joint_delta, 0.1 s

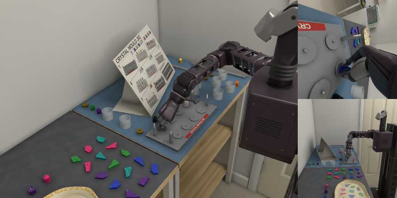R joints 78 48 -94 123 69 -38 -33, 435 -20 32, 48 10 -87, -21 98 0, 4, tips 10 26 104, 14 48 105, 6 38 53, -9 36 47, -18 35 43. Torso joints 617. Base. Camera -2 722 759, 46 -69 -57, -85 -52 -6

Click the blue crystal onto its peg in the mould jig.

R489495494489492505497496t506521492i503482492m500500500r500500500l500500500 B500500500
